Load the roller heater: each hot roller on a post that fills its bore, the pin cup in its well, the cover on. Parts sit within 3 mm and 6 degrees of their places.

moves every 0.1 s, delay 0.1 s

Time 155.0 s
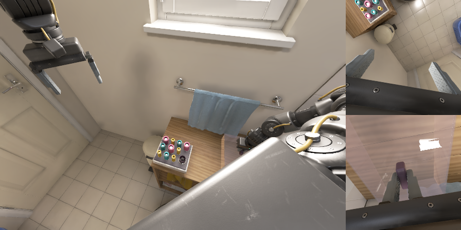C549 R600680337504598517402500522015e634560315 L425564335500600500412500453110e411493273

R461473504500484500500
R457478504500482500500
R454481503500481500500
R452484503500480501500
R453487503500481500500e476510529
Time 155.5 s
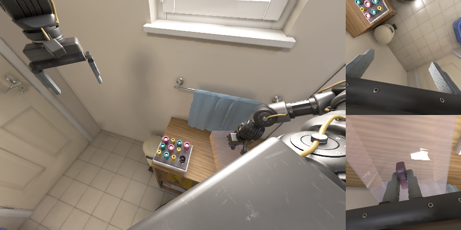C549 R580668339499598518400500493015e630562321 L425564335500600500412500453110e411493273

R453490503500481500500
R452491504500480500500
R453494503499480500500
R452495503500480500500
R452496502500481500500
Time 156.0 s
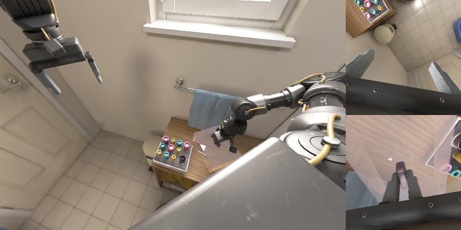C549 R557664340493599516408500460015e615568337 L425564335500600500412500453110e411493273

R453497502500481500500
R453497503500480500500
R453498503500480500500
R453499503500480501500e457504521
R453500503500481501500
